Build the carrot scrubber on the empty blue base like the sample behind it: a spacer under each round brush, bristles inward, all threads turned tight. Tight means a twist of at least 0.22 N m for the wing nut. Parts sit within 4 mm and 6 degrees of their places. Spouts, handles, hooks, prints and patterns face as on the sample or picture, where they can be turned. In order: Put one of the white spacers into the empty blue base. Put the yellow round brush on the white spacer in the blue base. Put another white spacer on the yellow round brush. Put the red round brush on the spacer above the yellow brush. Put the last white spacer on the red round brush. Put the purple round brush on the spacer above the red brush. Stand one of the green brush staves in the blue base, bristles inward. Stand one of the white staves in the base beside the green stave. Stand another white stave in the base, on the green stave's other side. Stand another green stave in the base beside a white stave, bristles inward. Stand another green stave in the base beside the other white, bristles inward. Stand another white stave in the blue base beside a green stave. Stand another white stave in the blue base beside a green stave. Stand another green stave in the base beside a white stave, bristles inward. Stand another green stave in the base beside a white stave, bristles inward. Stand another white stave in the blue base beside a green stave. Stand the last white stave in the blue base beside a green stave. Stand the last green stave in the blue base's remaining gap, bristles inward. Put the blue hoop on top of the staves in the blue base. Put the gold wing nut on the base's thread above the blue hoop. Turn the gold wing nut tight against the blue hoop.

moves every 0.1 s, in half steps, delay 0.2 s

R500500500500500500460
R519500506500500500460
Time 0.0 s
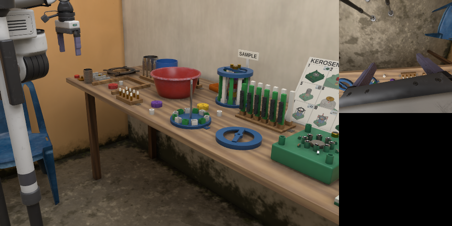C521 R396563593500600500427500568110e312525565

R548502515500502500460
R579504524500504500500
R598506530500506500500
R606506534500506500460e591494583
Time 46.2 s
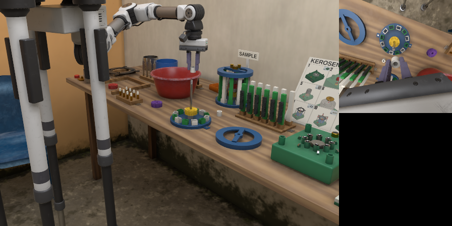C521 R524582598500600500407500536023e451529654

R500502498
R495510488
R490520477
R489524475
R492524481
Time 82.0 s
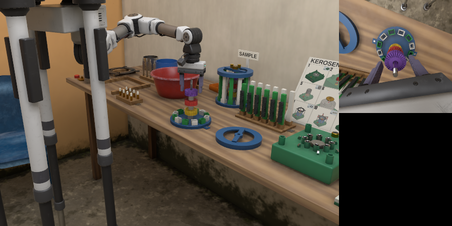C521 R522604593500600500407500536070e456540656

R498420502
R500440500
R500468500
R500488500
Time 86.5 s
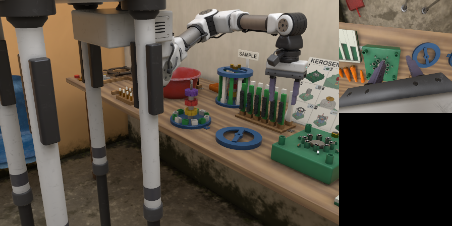C521 R586583498501600500415500553049e533531572

R497506613500462500500
R497506611500464500500
R497508611500464502500
R497508611500464502500
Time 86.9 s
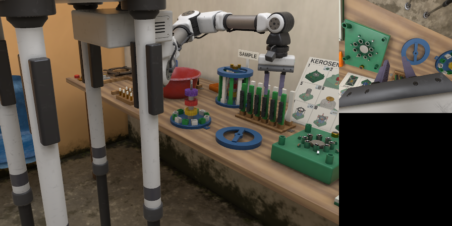C521 R585585521501600500404501528034e516533581

R497506611502464500500
R497506611502464500500
R497506611500462500500
R499506611500462500500
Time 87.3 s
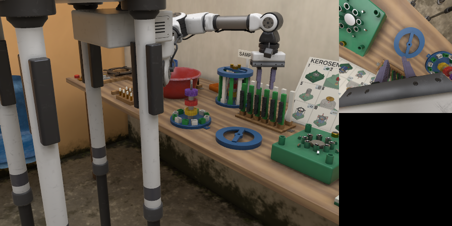C521 R585586544500600500400500503034e504535585

R497506611500464500500
R497508611500464502500
R497508611500464500500
R499508611502462500500
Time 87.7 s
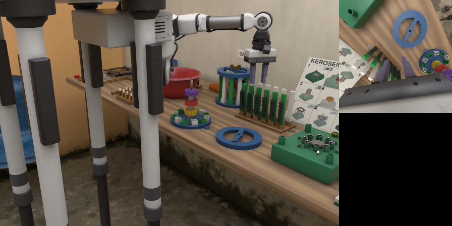C521 R585587564500600500402500480034e495536587

R497508611502464500500
R499506607500466500500
R499506593500470500500
R499504570500476500500
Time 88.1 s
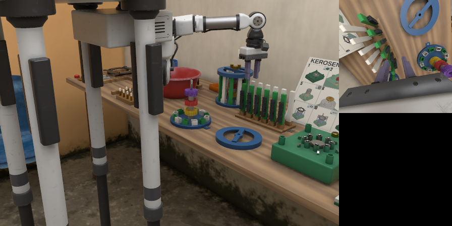C521 R584589590500600500412500452034e493537587

R500502538502486500500
R499502514
hold
hold
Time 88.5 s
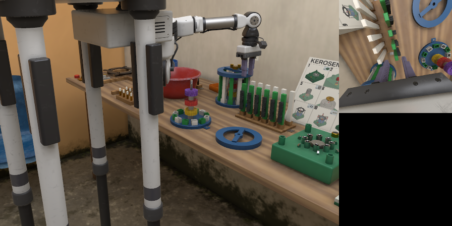C521 R583589605500600499422500438034e494538587

R498518504
R495536509
R495548509
R496550504
